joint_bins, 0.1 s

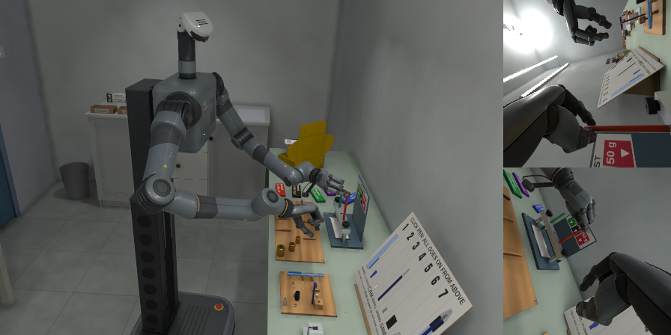R joints 0 62 -36 112 -7 -16 37, 555 -238 150, 53 -4 -85, 67 64 39, 8, tips 16 29 124, 25 63 125, 6 44 75, -13 40 67. L joints 23 21 -46 80 17 16 -46, 670 -23 194, 95 -25 -21, 13 87 -47, 0, tips 16 -37 123, 24 -55 125, 6 -44 65, -13 -42 58. Torso joints 811. Base. Camera 489 -1420 897, -12 90 -41, 99 15 4

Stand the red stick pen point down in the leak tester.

128 128 128 128 128 128 128 21 128 128 128 128 128 128 128 128 128 128 128 128 128 127 127 123 128 132 127 0 128 128 128 128 128 128 128 128 128 128 128 128 128 128 128 128
